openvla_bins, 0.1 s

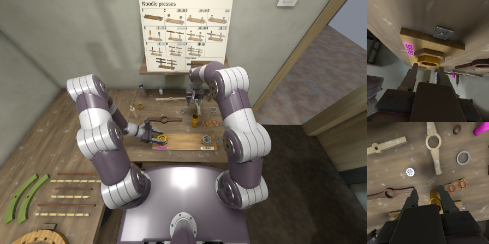R 65 -120 792, 1 46 89, 100 2 -2, 54. L -133 92 761, 78 28 55, -8 -84 54, 51. Base. Head 0 57. Camera 747, 0 -54 -84

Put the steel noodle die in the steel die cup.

113 129 145 130 125 122 145 128 128 128 128 128 128 137 128 128 128 128 128
